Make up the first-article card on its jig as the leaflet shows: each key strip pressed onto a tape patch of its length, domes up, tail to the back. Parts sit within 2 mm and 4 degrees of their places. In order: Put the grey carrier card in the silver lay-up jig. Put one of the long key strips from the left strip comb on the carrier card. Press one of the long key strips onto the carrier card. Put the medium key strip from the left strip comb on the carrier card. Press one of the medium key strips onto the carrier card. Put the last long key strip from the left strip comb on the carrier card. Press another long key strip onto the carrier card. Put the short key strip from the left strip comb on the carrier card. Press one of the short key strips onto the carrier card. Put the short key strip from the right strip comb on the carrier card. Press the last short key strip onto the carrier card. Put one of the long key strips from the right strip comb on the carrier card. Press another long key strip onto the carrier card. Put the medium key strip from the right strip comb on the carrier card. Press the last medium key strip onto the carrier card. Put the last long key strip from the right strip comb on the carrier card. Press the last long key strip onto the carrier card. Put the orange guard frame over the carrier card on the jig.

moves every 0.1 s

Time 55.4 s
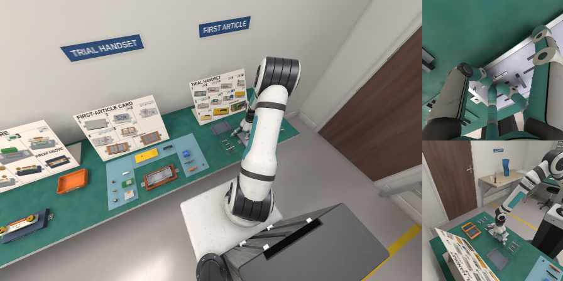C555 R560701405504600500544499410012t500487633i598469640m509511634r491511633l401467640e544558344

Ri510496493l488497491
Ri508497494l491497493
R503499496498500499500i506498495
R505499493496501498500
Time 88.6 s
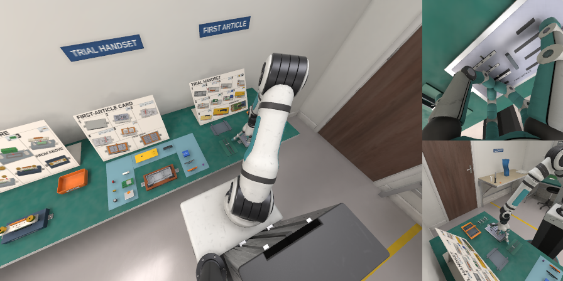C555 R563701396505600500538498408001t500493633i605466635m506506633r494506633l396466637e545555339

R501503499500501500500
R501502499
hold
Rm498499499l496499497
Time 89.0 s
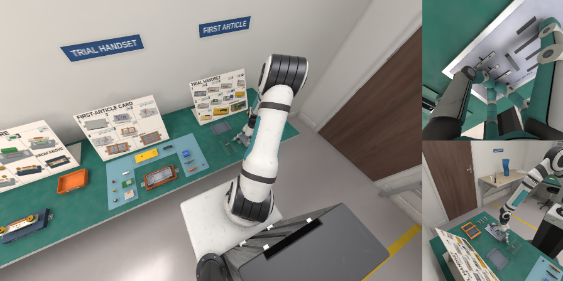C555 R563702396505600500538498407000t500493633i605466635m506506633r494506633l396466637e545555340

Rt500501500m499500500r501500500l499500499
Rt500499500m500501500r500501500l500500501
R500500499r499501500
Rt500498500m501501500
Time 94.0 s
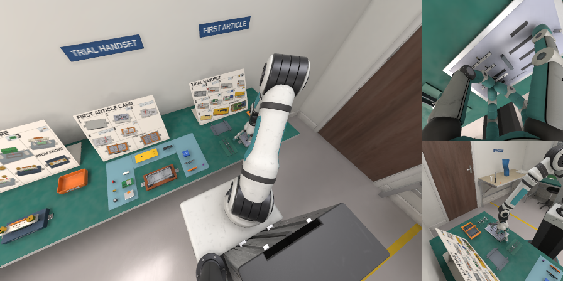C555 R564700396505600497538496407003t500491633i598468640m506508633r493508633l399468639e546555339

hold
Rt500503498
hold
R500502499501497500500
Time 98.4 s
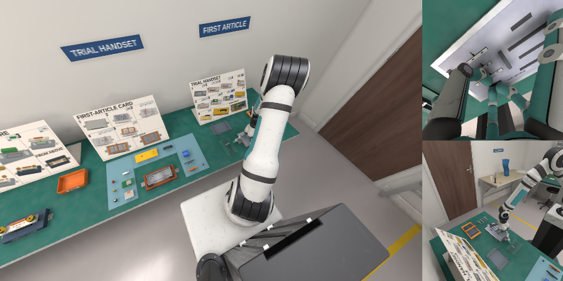C555 R566701393506600495543493410013t500485635i612463629m508511633r491512634l391465632e547556340

R492482497t500494505m500500499r500501500
R480485495501500500500t500500499r501499499
R467492493502499500500t500503496
R458497491502498501500t500504496
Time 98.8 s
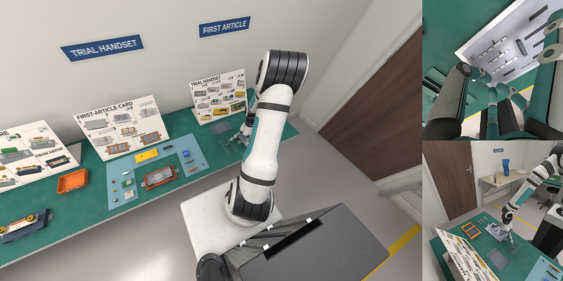C555 R555697391506600497544495411013t500484634i612463629m508511632r492512633l391465632e542551336

R454499491502498501500
R453500490502498501500t500501499r500500499
R454499490502498501500
R459499491502498502500
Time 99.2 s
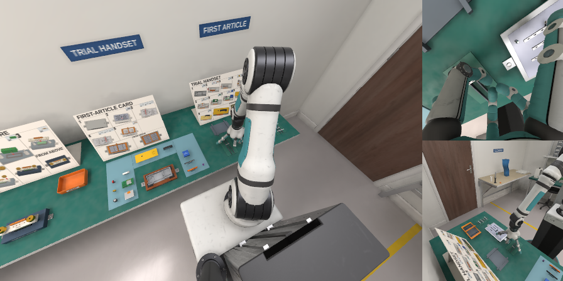C555 R536697387505600500547498412012t500486633i612463629m508511632r492511632l391465632e532548334

R465499493502499502500
R476499495
R485500496501499501500
R494500497
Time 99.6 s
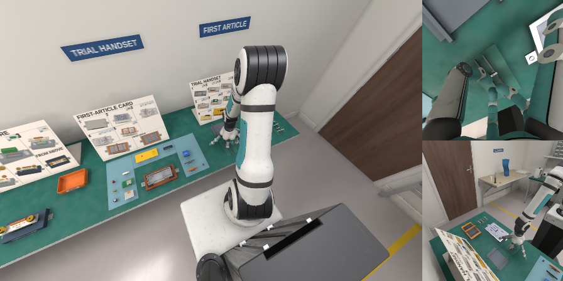C555 R526697385504600502548500413012t500486633i612463629m508511632r492511632l391465632e527547332

hold
hold
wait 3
R501500500
hold
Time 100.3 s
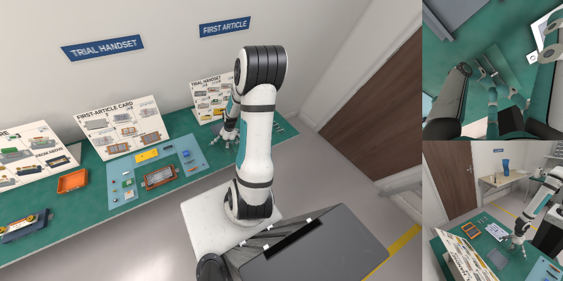C555 R526697386504600502548500412012t500486633i612463629m508511632r492511632l391465632e527547332

hold
hold
R499504499500501500500
R499508498500502500500
R499511499
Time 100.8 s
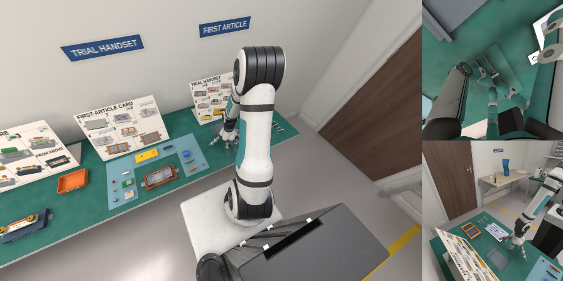C555 R526699385504600502547500412012t500486633i612463629m508511632r492511632l391465632e527548333

R500512499500501500500
R500509499
R500505499
hold
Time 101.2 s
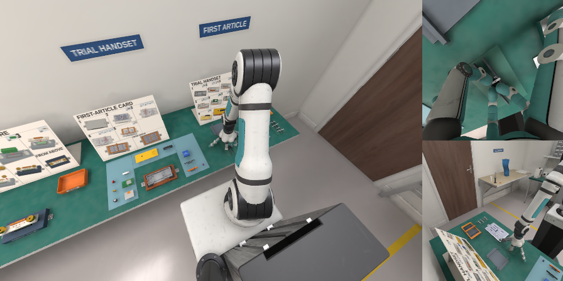C555 R525703385504600502546500411012t500486633i612463629m508511632r492511632l391465632e526550336

hold
Rt500502500m499499500r501499500
Rt500505500m497496500r503496500
hold
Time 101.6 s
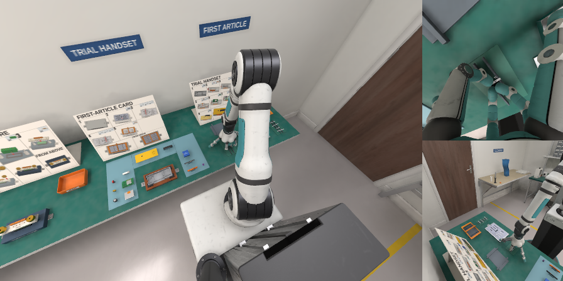C555 R525703385504600502546500411007t500489632i612463629m507510633r493509632l391465632e526550336

Rt500505500m497496500r503496500
Rt500505500m496496500r503496500
Rt500505500m496495501r504496501
Rt500501499m498499498r501499499l497499497
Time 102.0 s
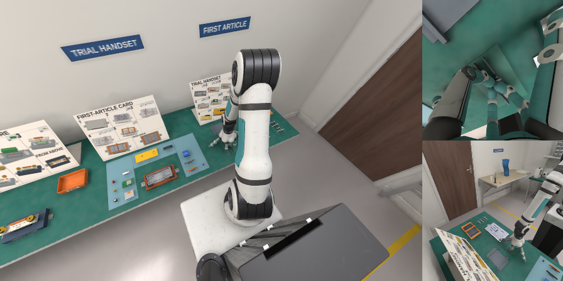C555 R525702385504600502546500411002t500492634i612463629m506507636r494507634l391465632e526550336

Rt500501498i497501503l499499499
Rt500501497i495502504r501499497
Rl500500499
hold
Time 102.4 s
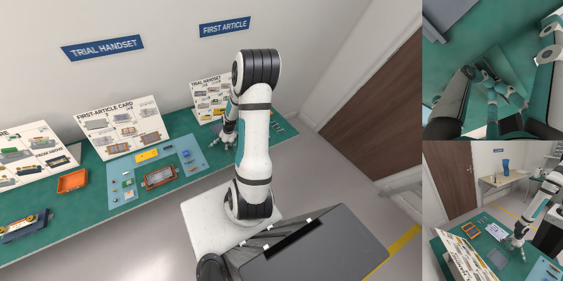C555 R525703385504600502546500411003t500492633i607465634m507507633r494508633l392465633e526550336

Ri498501502
Rl499500499
Rt500501499i499500501r501499499
Rt500501500m499500500r501500500l498499499
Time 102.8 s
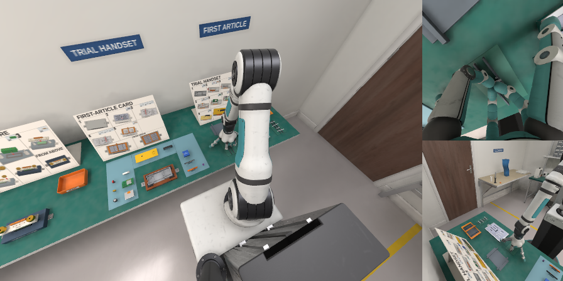C555 R525703385504600502546500411003t500492633i606466635m507507633r494508633l395466636e526550336

R501499499t500499500i501500499m500501500r500501500l499499499
Rm501501500
Rt500498500r499501500
Rt500495500i503499497m501503499r498503500l497499497
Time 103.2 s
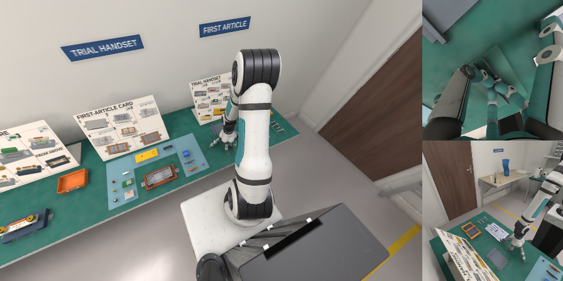C555 R525703385504600502546500411006t500490633i607466634m508508633r493509633l394465635e526550336

Ri504498496l495499496
Ri504498496l494499495
Ri504499497r500501500l496499496
Rm500501500
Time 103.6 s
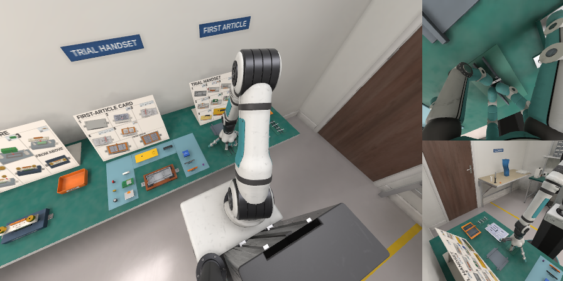C555 R525703385504600502546500411011t500486633i612464629m508511632r492511633l389464631e526550336

Ri501500499l499499499
R500498500l496499496
R500497500l496499496
hold
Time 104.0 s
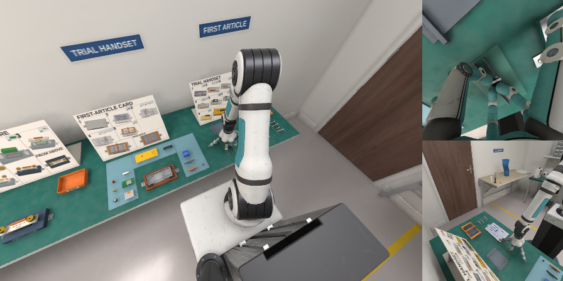C555 R525702385504600502546500411012t500486633i612464629m508511632r492511633l390464631e526550336

R501498499l497499497
R501499499
hold
hold
R501500499500500501500
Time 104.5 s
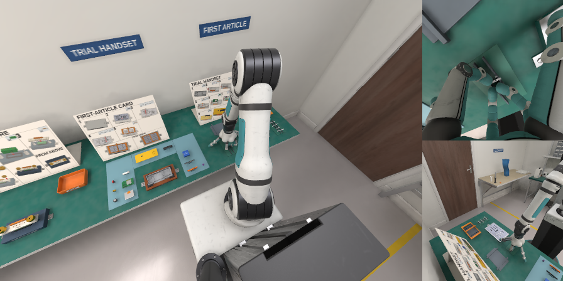C555 R525702385504600502546500411012t500486633i612464629m508511632r492511633l389464631e526550336

R501501499500500502500
R501502499500500502500
hold
R501501499
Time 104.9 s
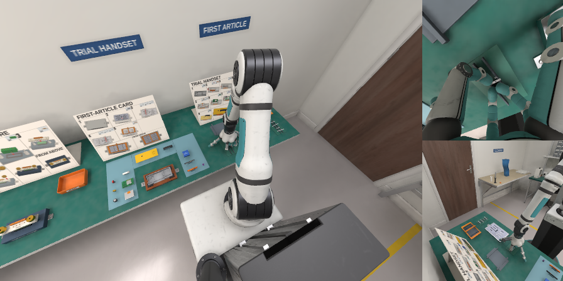C555 R526703385502600502546501411011t500486632i612464629m508511632r492511632l388464630e527550336

hold
Rt500503500m498497500r502498500l499499499
Rt500505500m497496500r503497500
hold
Rt500505501m497496500r503497501l499500499
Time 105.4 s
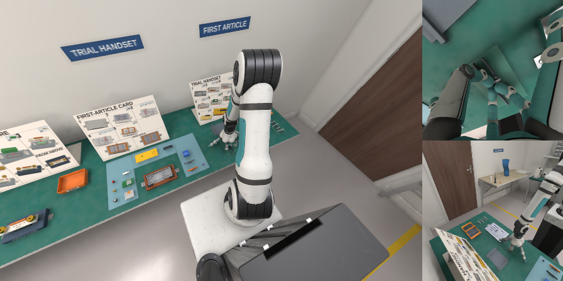C555 R526703385502600501546501411004t500491632i612464629m507508633r493508632l388463630e527550337

Rt500505501m496496501r503497501
Rt500500499m499500499r501500500
Rt500500498i499500501m498499497r501499498l500501500
Ri498500502l501500501
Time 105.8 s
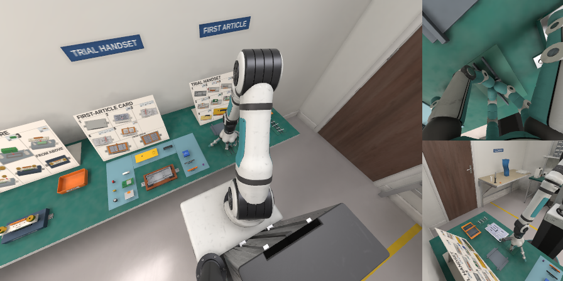C555 R526703385501600501546501411003t500491633i612464629m507507633r494508633l389464631e527550337

Rt500503499m497498499r501499500l501500501
Ri497501503m497498499
Ri496501503
Ri496502504l501500500
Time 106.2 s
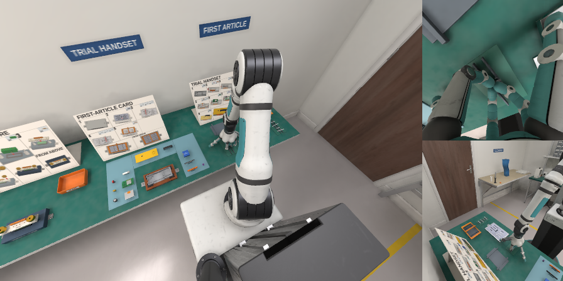C555 R526703385501600502546501411002t500492633i610464631m506507634r494508633l391464632e527550337

hold
R500500499
R500499499t500502498i498500501l502501502
Ri499500500r502498499
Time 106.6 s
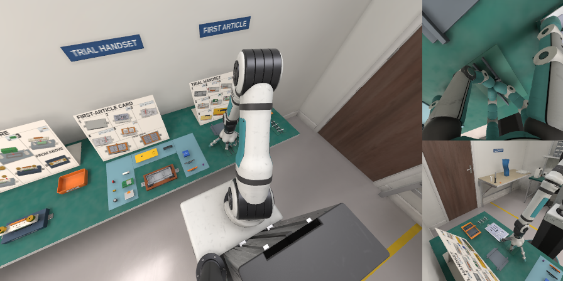C555 R526703385501600501546501411002t500492633i606466635m506507634r494508633l392465633e527550336

R501498499i499500500
R501497499
hold
R500498500
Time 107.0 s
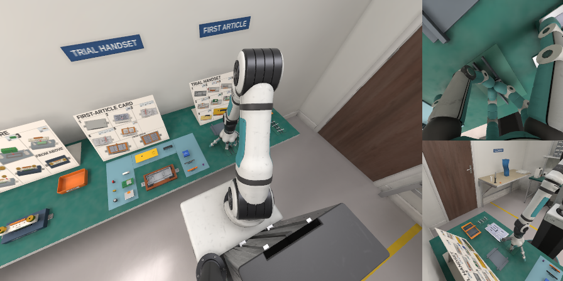C555 R526702385502600501546501411002t500492633i605466635m506507634r494508633l394465635e527550336

R500498500
hold
hold
hold
R501493499
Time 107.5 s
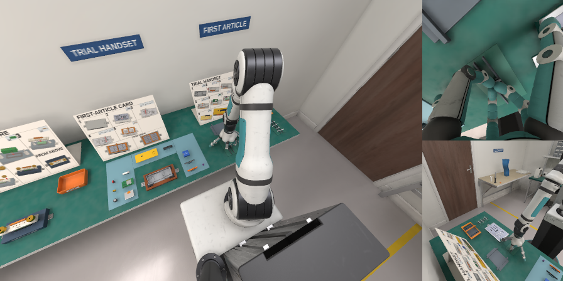C555 R526702385502600501546501411002t500492633i605466635m506507634r494508633l394466635e527550336

R504487500
R517487501500499500500
R531491503499498499500
R543495506500497499500
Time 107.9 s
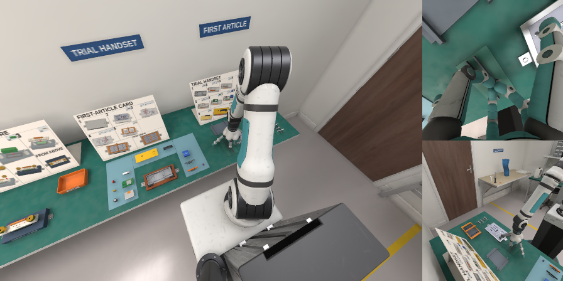C555 R533697386502600501548500412002t500492633i605466635m506507634r494508633l394466635e531547333

R550498507500497498500
R553499507500497498500
R552500507500497498500
R549501507500497498500
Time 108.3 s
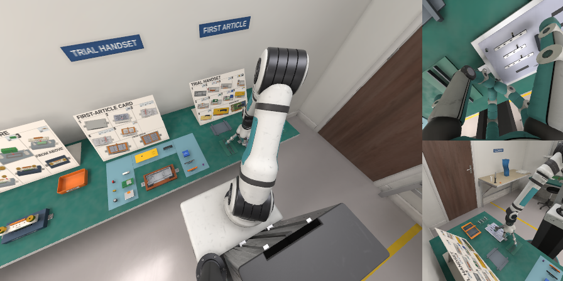C555 R554697390504600501552499414002t500492633i605466635m506507634r494508633l394466635e541549334

R542503505500497498500
R526507503
R510511501
R502507500
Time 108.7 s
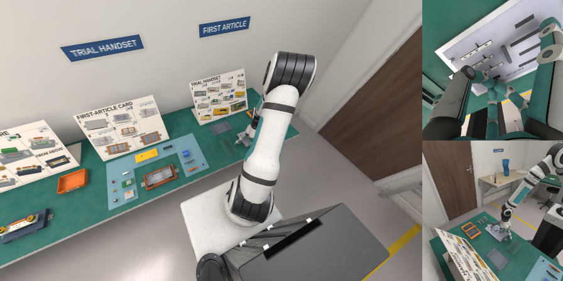C555 R566700392505600501554498416002t500492633i605466635m506507634r494508633l394466635e547553337

hold
hold
hold
hold
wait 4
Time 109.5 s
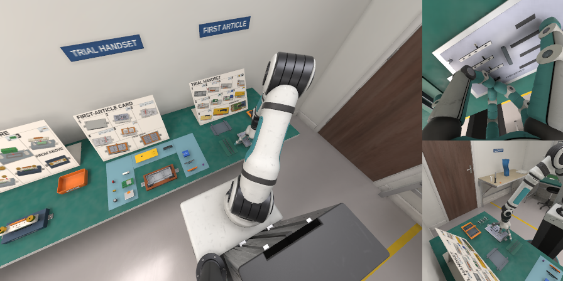C555 R566701392505600501554498416002t500492633i605466635m506507634r494508633l394466635e547553337

R499501499
R499503499
R500504499
R500503499
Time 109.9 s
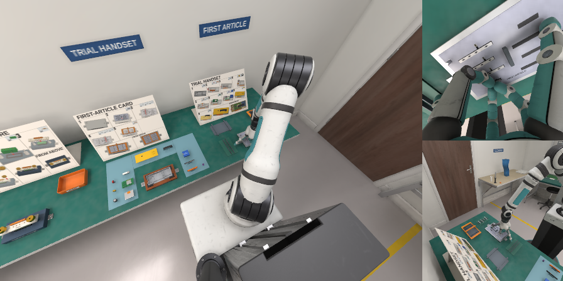C555 R566702392505600501554498416002t500492633i605466635m506507634r494508633l394466635e547554338

hold
Rt500502499m498499499r501499499
Rt500501500m499500500
Rt500499500m500501500r500501500
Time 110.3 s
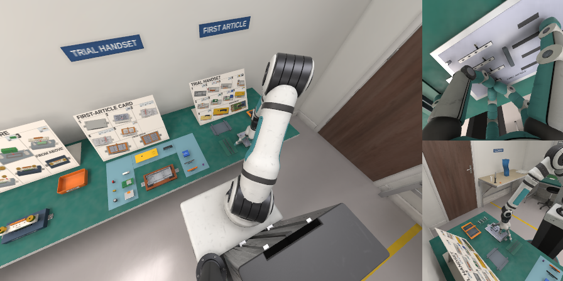C555 R566702392505600501554498416002t500492633i605466635m507507634r494508633l394466635e547554338

hold
Rt500498500m501501500r499501500
Rt500497500i502499499m502503500r499503500l498500499
Rt500495500m503505500r497504500
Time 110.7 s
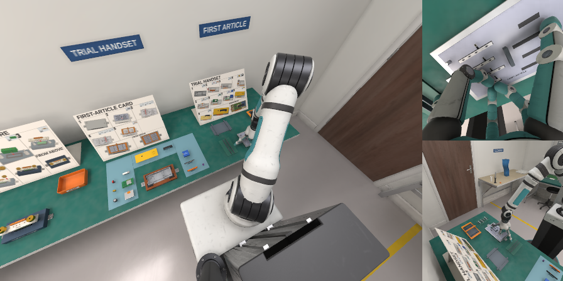C555 R566702392505600501554498416006t500490633i607465634m508508633r493509633l393465634e547554338

Rt500495500m503505500r498503500
Rt500496500r498503501
Rt500497500m501501500
hold
R500498499t500499500
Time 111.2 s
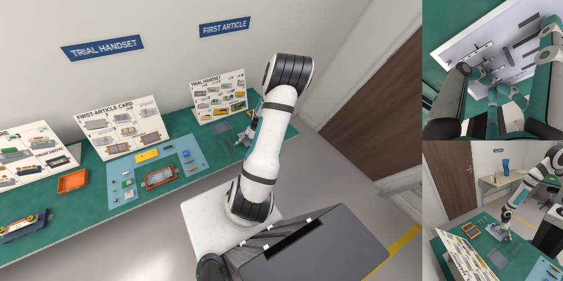C555 R566703392505600501554498416014t500485632i607465634m510512633r491511633l392465634e547554338

R499496499i505499495m498500499r500501500l495498495
R497496498t500501499i503499498m498499499r501499499l497498497
R496497498i501500500l499499499
R497498499t500501500i503499498m499499500r501499500l498499498
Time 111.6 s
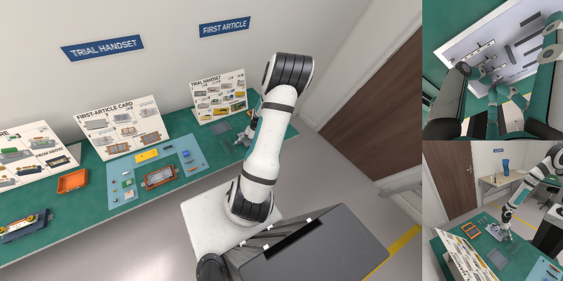C555 R565702391505600501554498416013t500485632i611464631m509512632r491512632l389464631e546553337

Ri501500499m499499499r501499499l499500499
Ri500500499l500501500
Ri503499497m500500501r500500501l498500498
Rm500500501r500500501
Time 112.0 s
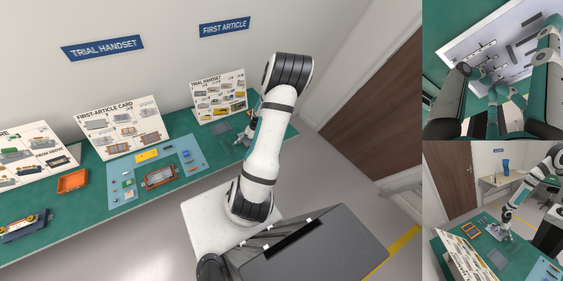C555 R565701391505600501554498416012t500486632i609465633m508511632r492511632l389464631e546553337

R502499499499501500500i504499496
R504500500497502500500i504499496
R504501500i503499497
R502502499499501500500
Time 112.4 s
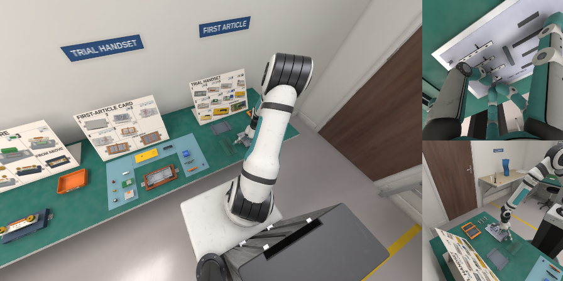C555 R566702392505600499552496415012t500486632i610464632m508511633r492511633l387464629e547554338

R501502498
R500502499
hold
Rt500500501
Rt500501501i502499498m499498500r501499500
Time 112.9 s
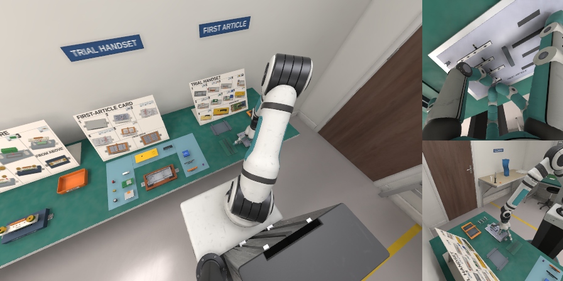C555 R566703391505600498552496415011t500486632i611464631m508511633r492511633l387464629e547555339

Rt500504501m497496500r503496500
Rt500504501m497496500
Rt500504501m496496500r503496500
Rt500505501m496495501r504496501
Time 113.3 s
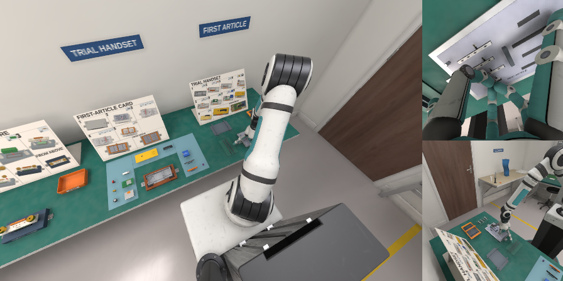C555 R566702392505600498552496415003t500491633i613463629m506507634r494507633l387464629e547555339

Rt500505500m495495501r504495501
Rt500502498i499500500m498498497r502499498l501500501
Rt500503496i497501503m497498495r503498496l505501504
Rt500501497i495502504l506501505
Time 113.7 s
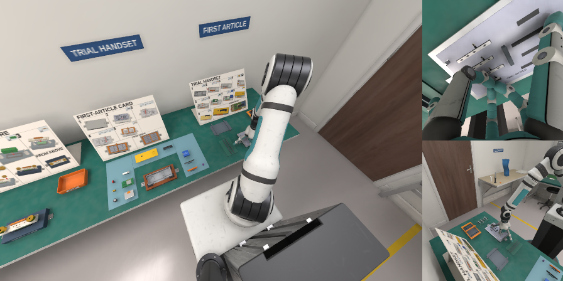C555 R566703391505600498552496415000t500493632i610464632m506506633r494506633l389464631e547555339

Rt500504498i496502504m495496497r504497497l506502505
Ri496501503m495496498r504497498l506502505
Ri495502504l506502505
Ri496501503l506502504
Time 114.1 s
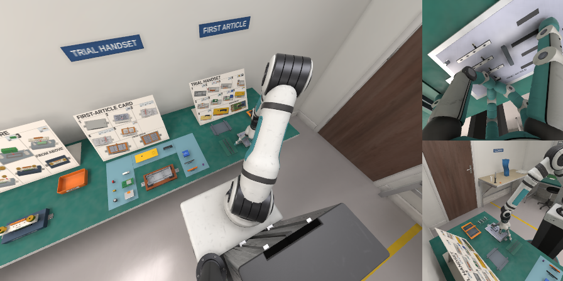C555 R566702391505600498552496415000t500494632i605466636m506506634r494506633l396466636e547555339

Ri496501503l506502504
Rl505502503
R500500500i497501502l503501502
R500499500
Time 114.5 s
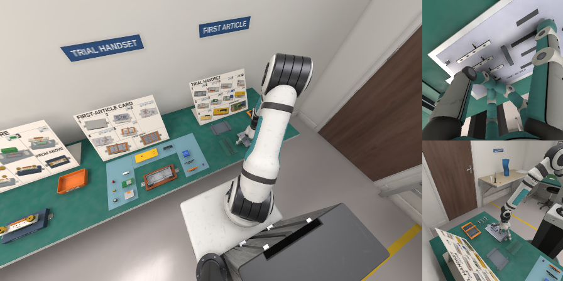C555 R566702391506600498552496415000t500494632i603466637m506506634r494506634l402468640e547555339

Rl501500501
R499497499i497501502
R499495498t500502499m496497498r504498498
R500493498l499500499
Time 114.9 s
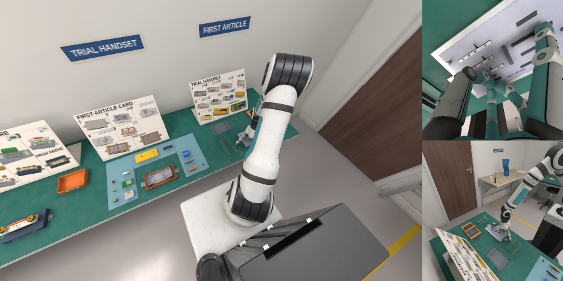C555 R566701391506600498552496415000t500494633i601468639m506505635r494505634l402468640e547554338

R500493499i499500500l498499498
R500495499t500502498i500500499l497499498
Rr503498497
Ri502499499m497497497
hold
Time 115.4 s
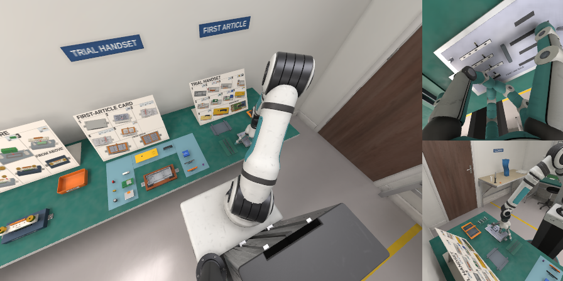C555 R566700391505600498552496415000t500493633i601467638m506505635r493505634l399467638e546553337

hold
R500500499500502500500m497498497
R501502499501504500500
R501504499502506500500
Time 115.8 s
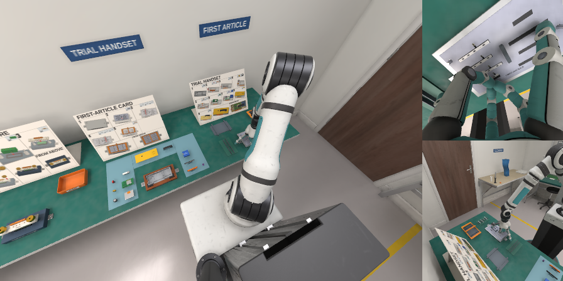C555 R566700391505600499549496413000t500493633i602467638m506505634r494505633l399467638e547553337

R501505499502507500500
R500504499502505500500
R500504499
hold
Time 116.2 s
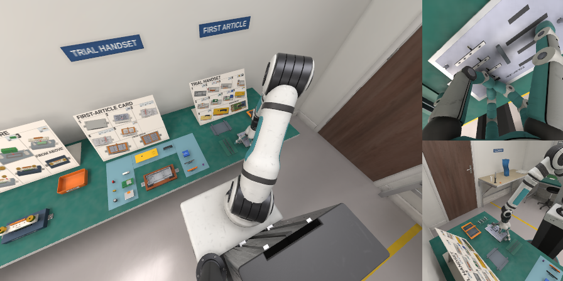C555 R566702391505600501543498410000t500493633i602467638m506505634r494505633l399467638e547554338

Rr502498498l499500500
Rt500500499i503499498m499500499r501500499l497499498
Rt500496500i507498494m502504499r498504499l492498494
Rt500493500i510497492m504506499r497506499l490497492
Ri509497493r497506500l491497492
